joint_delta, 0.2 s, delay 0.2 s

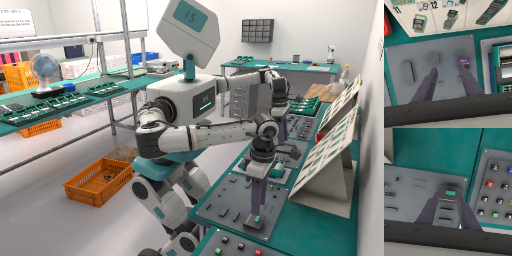R joints 103 55 -96 91 98 -95 37, 493 -322 827, -1 1 -100, -1 -100 -1, 44. L joints 100 42 -90 111 90 -90 68, 459 162 830, 17 0 -98, -1 -100 0, 52. Torso joints 193. Base. Camera 659 -983 1361, -47 79 -39, 87 50 -3

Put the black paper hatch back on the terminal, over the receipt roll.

R482506505499484510493500 B500500500
